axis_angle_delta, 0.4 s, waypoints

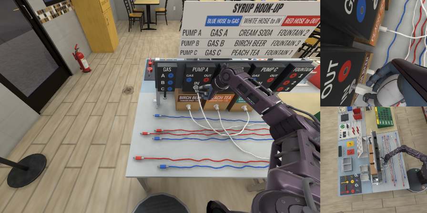R 590 -294 218, 60 65 -47, -16 -48 -87, 10, tips 13 26 104, 20 49 106, 4 48 105, -8 36 47, -18 35 43. Base. Head -9 49. Camera 127 -15 661, 65 -10 -75, -15 -99 0

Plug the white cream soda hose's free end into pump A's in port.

position: 0.4 -0.2 0.0; rotation: -0.02 -0.96 -0.28 0.4; gripper: 0.0; thumb: 0.3 1.8 -0.6; index: -0.2 -1.3 -0.5; middle: 0.0 -0.8 -0.4; ring: -0.1 -0.1 0.1; little: 0.0 0.0 0.0
base: 0.0 0.0 0.0
head: -0.3 -0.8
